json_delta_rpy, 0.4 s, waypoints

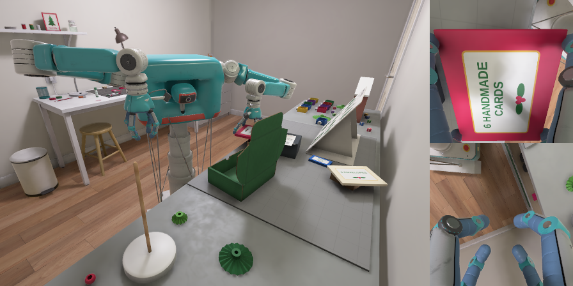R 426 -226 200, 0 0 -100, 76 -65 0, 43, tips 0 -28 123, 28 0 123, 0 29 123, -28 0 123. L 286 281 73, 0 -1 -100, -13 -99 1, 126, tips 0 84 116, 86 0 115, 0 -86 115, -85 0 115. Base. Camera 1085 -282 464, -82 38 -43, 42 91 2

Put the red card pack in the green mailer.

{"right": {"position": {"x": -0.2, "y": 0.5, "z": 0.7}, "rotation": {"roll": 0.2, "pitch": 0.1, "yaw": 0.5}, "grip": 0.35, "thumb": {"thumb_x": 0.0, "thumb_y": -0.2, "thumb_z": 0.0}, "index": {"index_x": -0.4, "index_y": 0.0, "index_z": -0.1}, "middle": {"middle_x": 0.0, "middle_y": 0.1, "middle_z": -0.1}, "ring": {"ring_x": 0.3, "ring_y": 0.0, "ring_z": 0.3}}, "left": {"position": {"x": 20.7, "y": -14.9, "z": 10.0}, "rotation": {"roll": 0.1, "pitch": -0.2, "yaw": -0.4}, "thumb": {"thumb_x": 0.0, "thumb_y": -10.2, "thumb_z": 4.8}, "index": {"index_x": -17.0, "index_y": -1.0, "index_z": 7.1}, "middle": {"middle_x": 1.0, "middle_y": 13.9, "middle_z": 6.9}, "ring": {"ring_x": 13.1, "ring_y": -1.0, "ring_z": 6.0}}, "base": {"forward": 0.1, "left": 0.1, "turn_left": -0.1}}
